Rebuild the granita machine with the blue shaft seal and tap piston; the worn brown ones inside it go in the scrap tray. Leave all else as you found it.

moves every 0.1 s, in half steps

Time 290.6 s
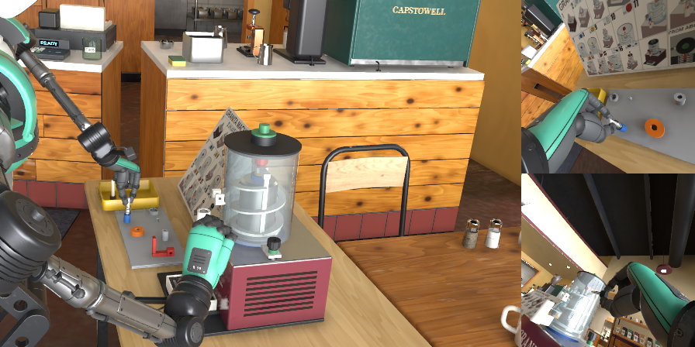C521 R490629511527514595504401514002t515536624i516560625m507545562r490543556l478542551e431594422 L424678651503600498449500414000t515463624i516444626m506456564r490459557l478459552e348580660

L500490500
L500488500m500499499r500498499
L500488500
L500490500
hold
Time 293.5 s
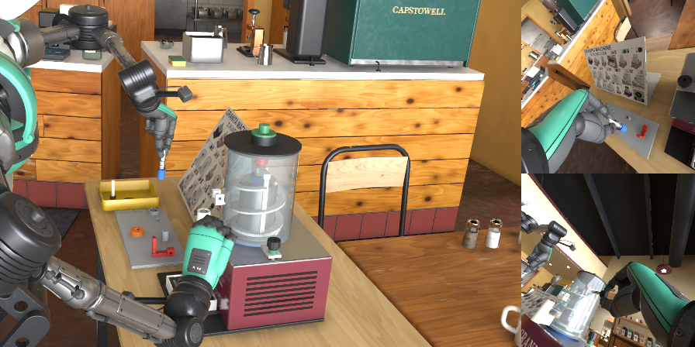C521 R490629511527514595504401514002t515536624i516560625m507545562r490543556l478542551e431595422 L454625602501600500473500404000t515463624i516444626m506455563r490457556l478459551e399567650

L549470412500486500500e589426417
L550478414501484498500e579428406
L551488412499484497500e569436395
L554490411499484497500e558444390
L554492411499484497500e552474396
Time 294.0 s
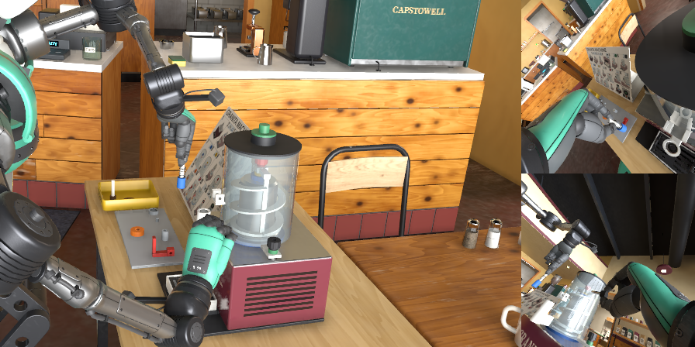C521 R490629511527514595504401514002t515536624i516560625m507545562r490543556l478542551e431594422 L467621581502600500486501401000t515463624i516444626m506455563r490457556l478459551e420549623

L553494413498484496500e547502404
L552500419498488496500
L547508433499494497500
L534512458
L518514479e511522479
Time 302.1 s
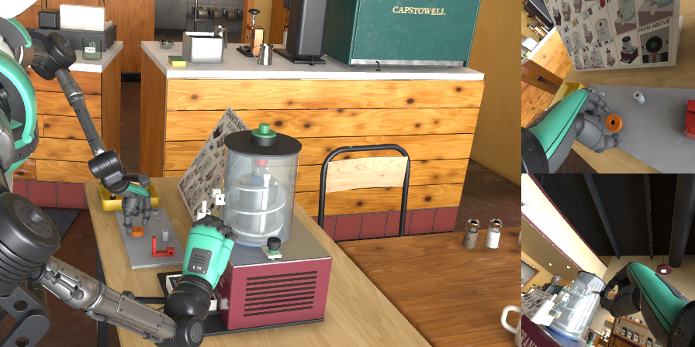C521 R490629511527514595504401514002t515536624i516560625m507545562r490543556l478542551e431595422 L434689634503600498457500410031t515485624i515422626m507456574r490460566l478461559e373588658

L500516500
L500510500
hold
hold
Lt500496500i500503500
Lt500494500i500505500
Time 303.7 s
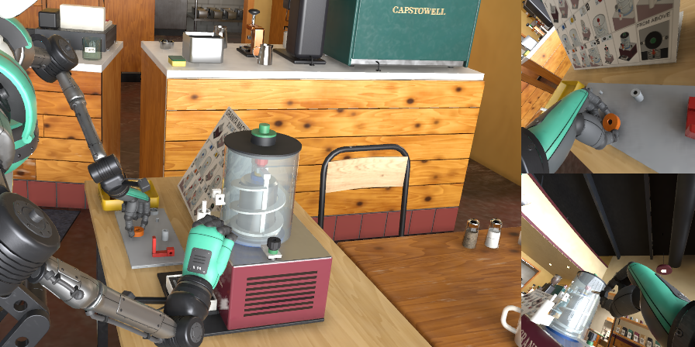C521 R490629511527514595504401514002t515536624i516560625m507545562r490543556l478542551e431595422 L434692634503600498457500410017t515476624i515431625m507456571r490460563l479461557e374590658

Lt501485497m500500497r500500497l501499498
Lm500500497r500500497l501499498
Lm500500497r500500497l500500498
L500498500
L500486500m500500497r500499497l500500498
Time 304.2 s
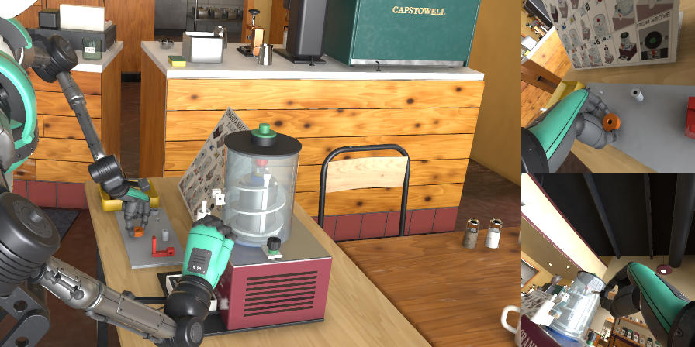C521 R490629511527514595504401514002t515536624i516560625m507545562r490543556l478542551e431595422 L433692634503600498457500410017t515475624i515431625m507456567r491460559l479460554e374590658

L502470501
L502442501m500500497l500499498
L501416498
L508400488m500499498r499499499l500499499
L513398475502498501500
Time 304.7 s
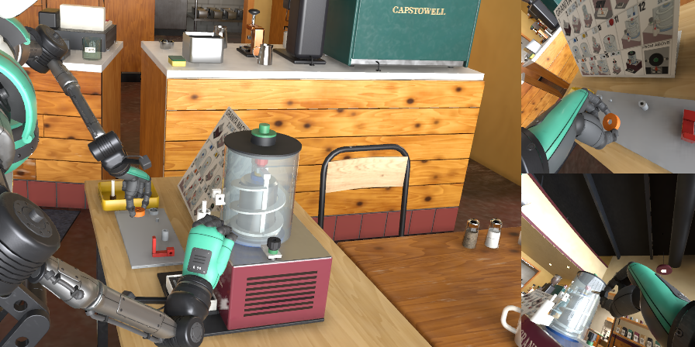C521 R490629511527514595504401514002t515536624i516560625m507545562r490543556l478542551e431595422 L434677634504600498457500410017t515475624i515431625m507456564r491459557l479459552e366584660

L525404457502494501500e529476499
L533412440501490503500r500498499l500499500e563476495
L540418433502490504500
L540420430502490504500
L541422429501490503500
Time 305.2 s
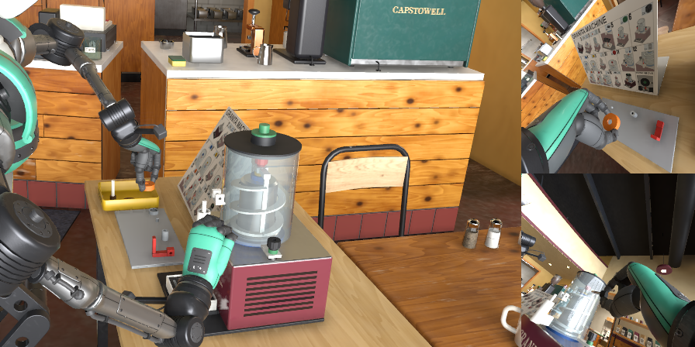C521 R490629511527514595504401514002t515536624i516560625m507545562r490543556l478542551e431595422 L443651618502600499464500407017t515475624i515431625m507455563r490457556l478458551e381578658

L542422427501490503500
L544428424501490503500e598472454
L548434421501490503500e598454444
L551446416499488502500e597434426
L554458411500484500500e595426411
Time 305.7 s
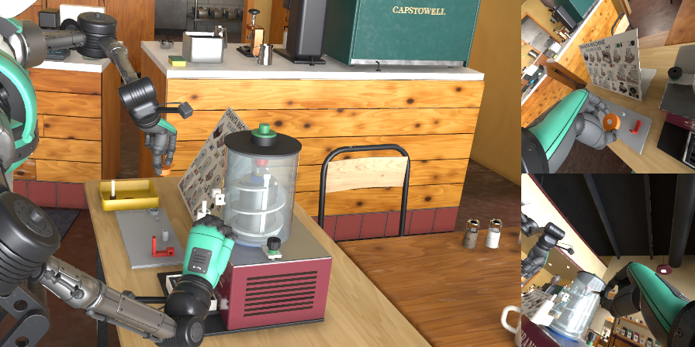C521 R490629511527514595503401513002t515536624i516560625m507545562r490543556l478542551e431594422 L455632598501600499474500404017t515475624i515431625m507455563r490457556l478458551e407568644

Re501502498 L557476411501482498500e585434400
L558486409499482497500e573446393
L561488408499482497500e561452385
L561492408499482497500e553478387
L559500414498486496500e542508404
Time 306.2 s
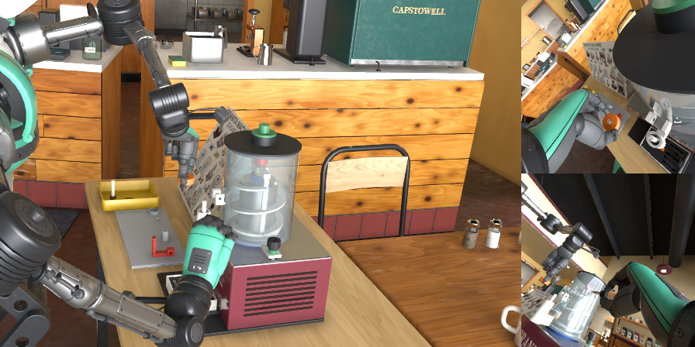C521 R490629511527514595504401514002t515536624i516560625m507545562r490543556l478542551e431594422 L471628573502600500491500400017t515475624i515431625m507455563r490457556l478458551e426555615

L554504426498492496500e532518416
L538510451499496497500e522526443
L523512475e513526473
L510508492
hold
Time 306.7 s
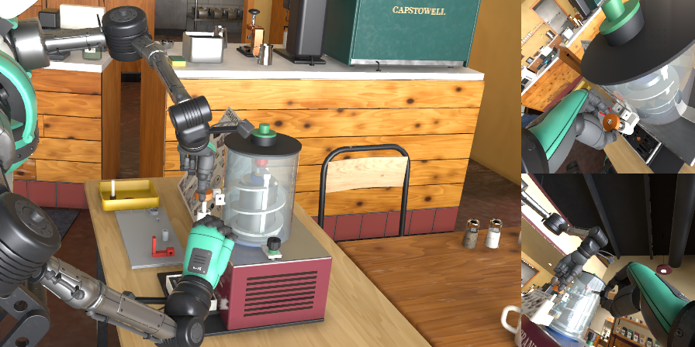C521 R490629511527514595504401513002t515536624i516560625m507545562r490543556l478542551e431594422 L481630561503600500495500400017t515475624i515431625m507455563r490457556l478458551e431560601

hold
hold
Lt503486496
hold
hold
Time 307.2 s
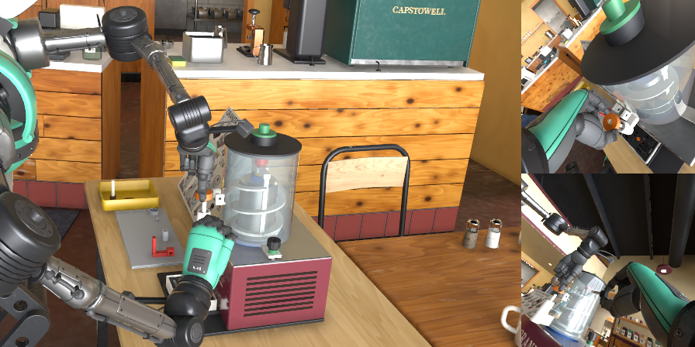C521 R490629511527514595504401513002t515536624i516560625m507545562r490543556l478542551e431594422 L481630561504600500495500400017t516475624i515431625m507455563r490457556l478458551e431560602

L500502500
L503504499e502514501
L504508498e503524502
L504508498t500486497e502524504
L501514498e503516499
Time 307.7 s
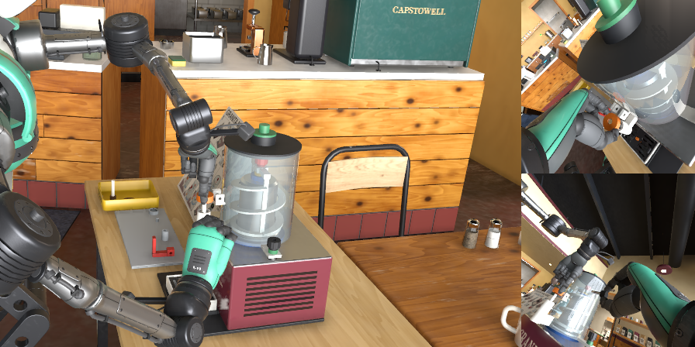C521 R490629511527514595504401514002t515536624i516560625m507545562r490543556l478542551e431595422 L481632561504600500495500400017t516475624i515431625m507455563r490457556l478458551e432564602

L500512500e501506498
L500514500e501516503
L500516500e501524506
L500518500e501520503
L498518499e500522504
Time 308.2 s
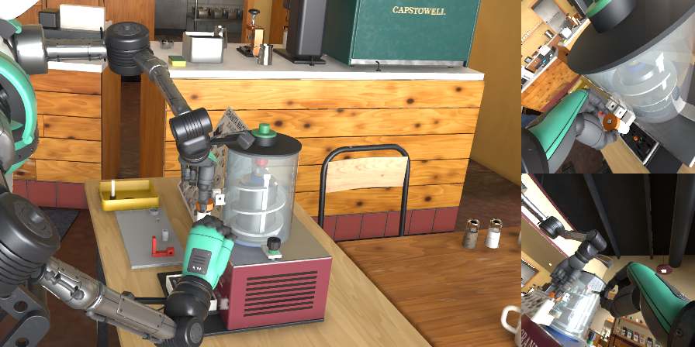C521 R490629511527514595504401514002t515536624i516560625m507545562r490543556l478542551e431595422 L481636561504600500495500400017t515475624i515431625m507455563r490457556l478458551e432569602

L500514500e500514500
L499516502
L500512500
L498512499
L500510500
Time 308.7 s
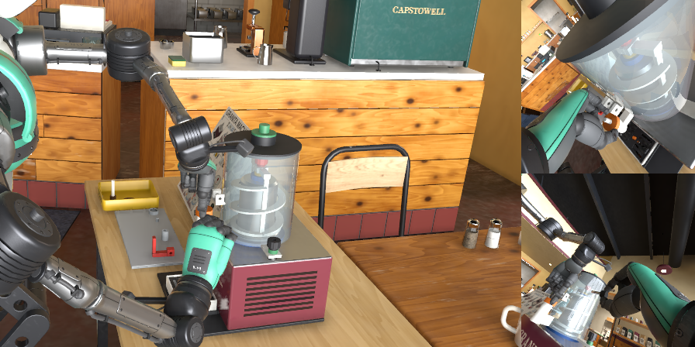C521 R490629511527514595504401514002t515536624i516560625m507545562r490543556l478542551e431594422 L481640561504600500495500400017t515475624i515431625m507455563r490457556l478458551e432572602

L500506500
L500506500
hold
L500502500
L500500500
L500498500
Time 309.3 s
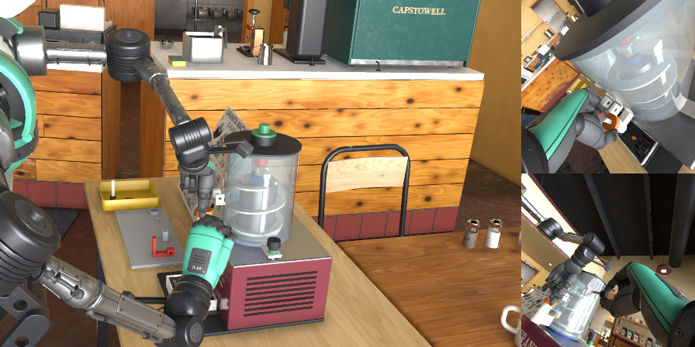C521 R490629511527514595504401514002t515536624i516560625m507545562r490543556l478542551e431594422 L481640561504600500495500400017t515475624i515431625m507455563r490457556l478458551e432572602

L500496500
L500496500
L500494500
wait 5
Lt501493499i501507499
Lt500500499i500501500
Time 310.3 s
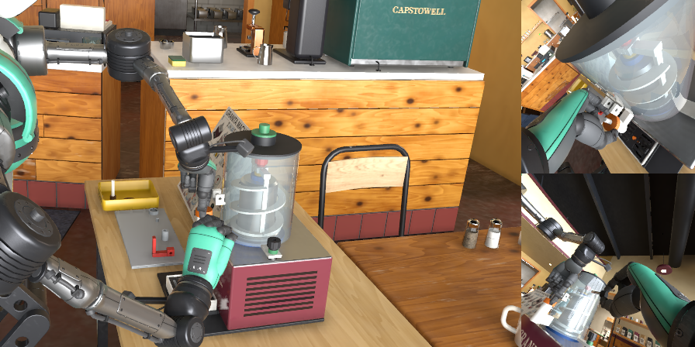C521 R490629511527514595504401514002t515536624i516560625m507545562r490543556l478542551e431594422 L481640561504600500495500400018t515475624i515430625m507455563r490457556l478458551e432572602

Lt500501500i500499500
Lt500501500i500499500
Lt500502500i500498500
Lt500502500i500497500
Lt500506500i500494500m500501504r500502503l501502502
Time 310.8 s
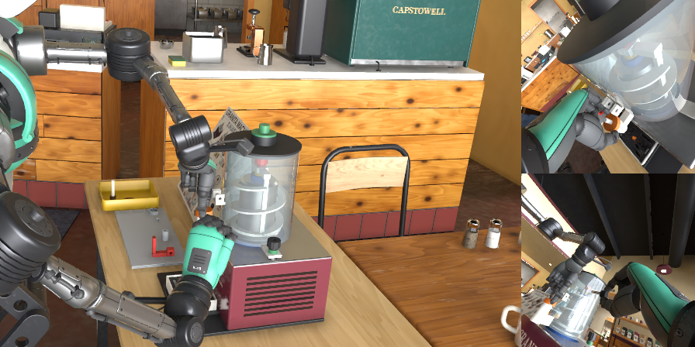C521 R490629511527514595504401514002t515536624i516560625m507545562r490543556l478542551e431594422 L482639561504600500495500400023t515479624i515427626m507455563r490457556l478458551e432571602

Li500496500m500501506r500503504l500501503
Lm500500506r500502506l501502506
Lm499500506
Lm499500505l500500503
Lm500501504r500500502l500500502
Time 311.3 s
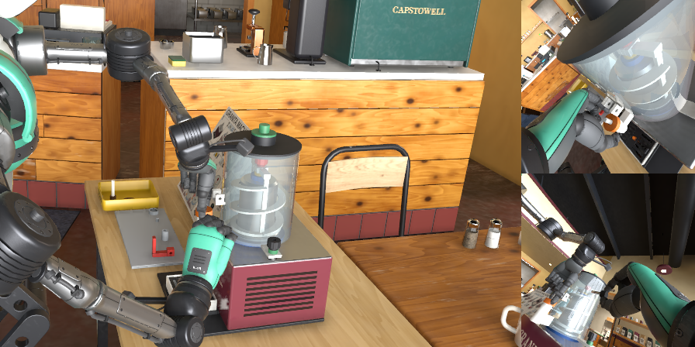C521 R490629511527514595504401514002t515536624i516560625m507545562r490543556l478542551e431594422 L482639561504600500495500400029t515483624i515423626m506456572r490459563l479460557e432571602

L500494500m500500502r500500502l500500502
L500482500r500500502
L496466502500502500500m500500501r500500502
L490452508500504500500e494456513
L473456523500510500500t500495500i500506500e486442534
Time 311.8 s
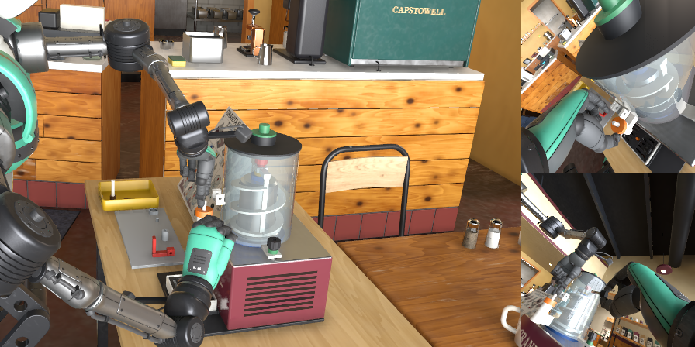C521 R490629511527514595504401513002t515536624i516560625m507545562r490543556l478542551e431594422 L480631562504600500493500400028t515483624i515423626m506457574r490460566l479460559e432567604

L448474548503520499500e475454565
L439492563504528500500i500506500e466468580
L445506567504534500500t500496500e459464579
L455512566504536500500t500499500i500503499e456460569
L459510564506538499500t501494499i501508498m500500499r500500499l500500499e450466570
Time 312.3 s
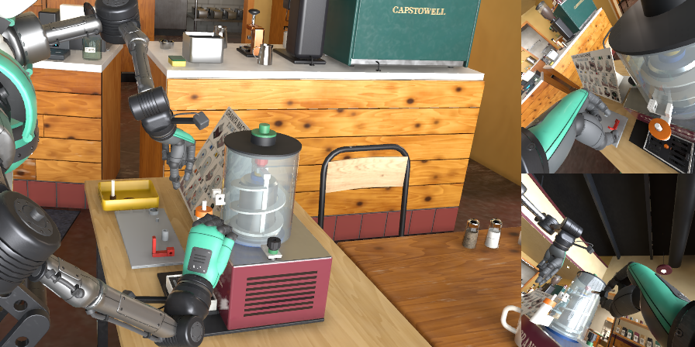C521 R490629511527514595503401514002t515536624i516560625m507545562r490543556l478542551e431594422 L467631577506600502468503405019t515477624i515430625m506457574r490460566l479460559e422555622

L459516561504538500500t500501500i500501500m500499500r500500501l500501500e448486571
L460520560504536500500t500496500i500504500m500500499r500500499e446504570
L463528557506536499500t500501501i499497501m500500501r500500501
L468534553504536498500
L470544547503536499500t500501500
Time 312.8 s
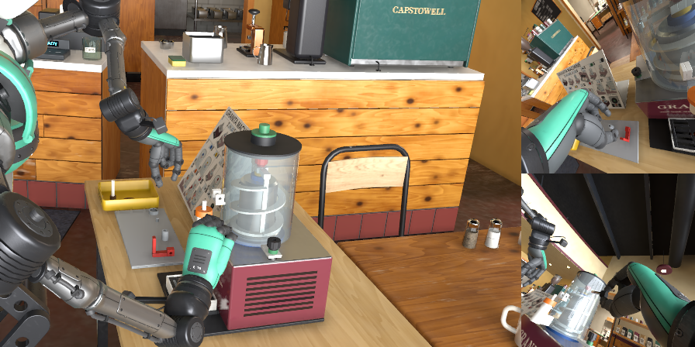C521 R490629511527514595504401514002t515536624i516560625m507545562r490543556l478542551e431594422 L457639593508600504435508425017t515476625i515432625m506457574r490460566l478461559e407555641

L473554542504538498500e442534553
L475566536504538498500e440560557
L477574533503536499500e433582552
L481576530504536498500e429580545
L482582531504538498500e423578536
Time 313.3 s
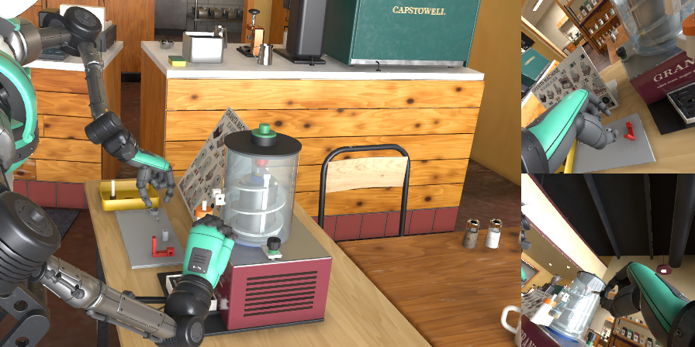C521 R490629511527514595504401514002t515536624i516560625m507545562r490543556l478542551e431594422 L451658603511599505413511452017t515476624i515431625m506457574r490460566l478461559e391571654

L484580525502532497500e427574525
Ri502486495 L490578520502524497500e446564513
L494566513501516498500e466550505
L498548506e484538499
L502528501e494526498
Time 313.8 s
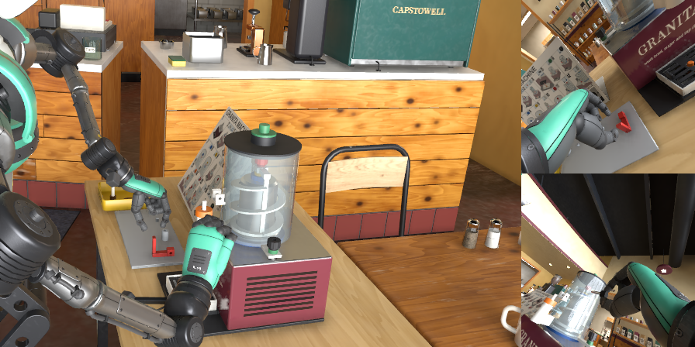C521 R490629511527514595504401514002t515535624i516560625m507545562r490543556l478542551e431594422 L448674607512599505406513468017t515476624i515431625m506457574r490460566l478461559e379586658

L501512498
L500502500
hold
hold
hold
L502508501499504497500
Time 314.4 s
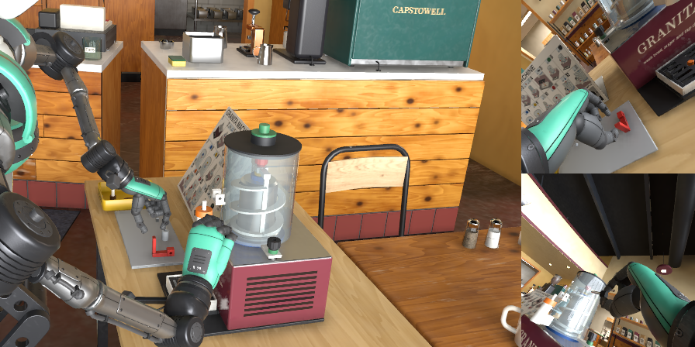C521 R490629511527514595504401514002t515535624i516560625m507545562r490543556l478542551e431594422 L449675607513599504406514468017t515476624i515431625m506457574r490460566l478461559e378587657

L502518501499508497500
L500528500
L500532500500502500500
L500530500
L500524500
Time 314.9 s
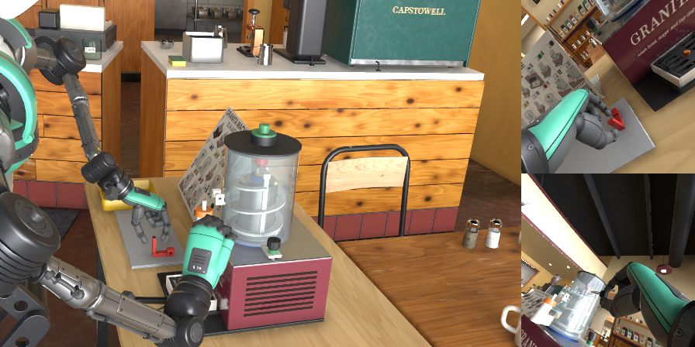C521 R490629511527514595504401514002t515535624i516560625m507545562r490543556l478542551e431594422 L449683607514599504405514471017t515476624i515431625m506457574r490460566l478461559e380591656

L500514500
L500504500
hold
Lt500497500i500503500
Lt500495500i500505500
Lt500495500i500506500
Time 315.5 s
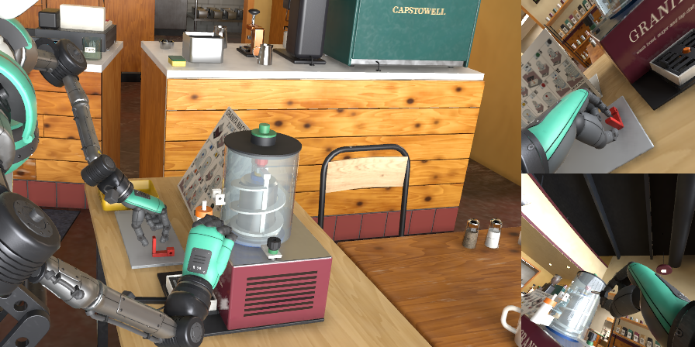C521 R490629511527514595504401514002t515535624i516560625m507545562r490543556l478542551e431594422 L449684607514599504405514471015t515474624i515433626m506457574r490460566l478461559e380592656

Lt500496500i501506500
Lt500496500i501506500
Lt500496500i501506500
Lt500496500i501506500
Lt500496500i501506500
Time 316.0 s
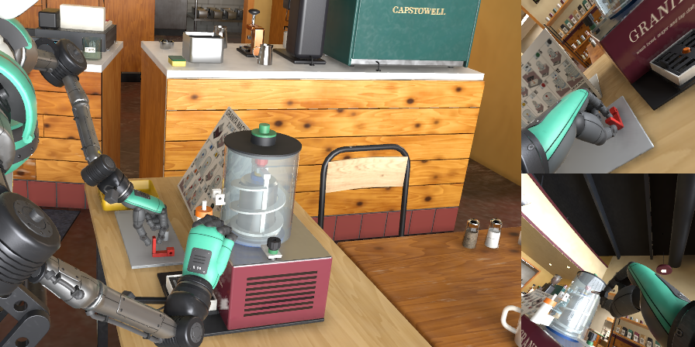C521 R490629511527514595504401514002t515535624i516560625m507545562r490543556l478542551e431594422 L449684607514599504405514471002t515467624i516443626m506457574r490460566l478461559e380592656

Lt500496500i501506500
Lt500496500i500504500
Lt500496499i500506498m500500499r500500499
Lt501491496i502511495m500500497r500500497l501499498
Lt501485494i502514493
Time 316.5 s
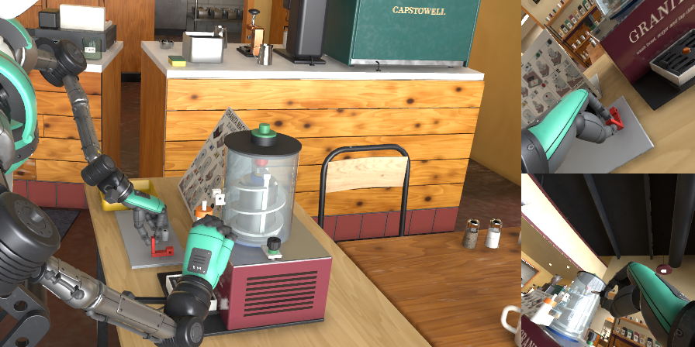C521 R490629511527514595504401514002t515535624i516560625m507545562r490543556l478542551e431594422 L449684607514599504405514471000t515466625i516447626m506456574r490460566l478461559e380591656

Lt502483494i502511495m500500497r500500497l501499497
Li502510495m500500497r500500497
Lm500500497r500500497l500500498
Lt502486496i502513495m500500497r500500497l500500498
L500498500
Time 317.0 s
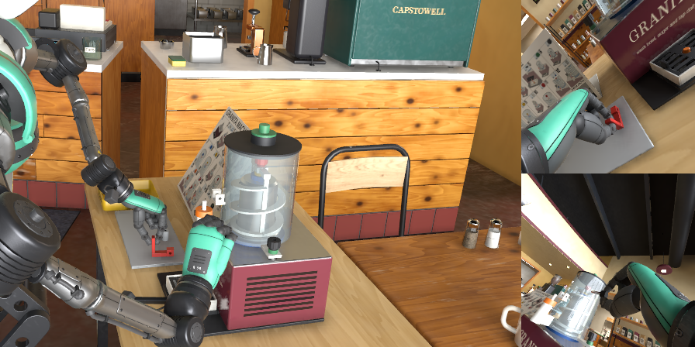C521 R490629511527514595504401514002t515535624i516560625m507545562r490543556l478542551e431594422 L449684607514599504405514471000t514464624i516447625m506456568r490460561l479460555e380592656

L500488500m500500497r500499497l500499498
L500474500
L500450500i503514494m500500497r500499498l500499498e485474509
L500426500e478462512
L503408495t503487495m500499498r499499498l500499498e475460513
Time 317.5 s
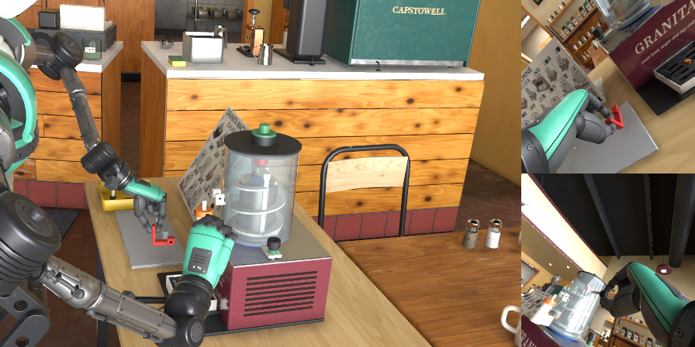C521 R490629511527514595503401513002t515535624i516560625m507545562r490543556l478542551e431594422 L449676607514599504405514471000t514464624i517447626m506456565r490459558l478459552e377586658

R499500502 L508402488e482462510
R502502511 L516402479e498462506
R505502522 L520402472
R508506543 L524404466
R511510564 L524406463
